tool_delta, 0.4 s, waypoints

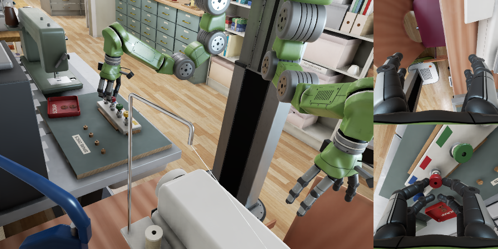R -262 524 1022, -14 99 3, -20 0 -98, 21, tips 19 -18 146, 18 19 146, -18 10 143, -18 -10 143. L 366 443 458, 0 100 0, -93 0 -38, 126, tips 18 74 147, 18 -74 147, -18 -74 147, -18 74 147. Base. Camera 625, 6 52 85, 99 -12 0

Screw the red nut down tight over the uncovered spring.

R507487499515500608484t500508497i500489496m500499500r500501500 L500500500 B500500500
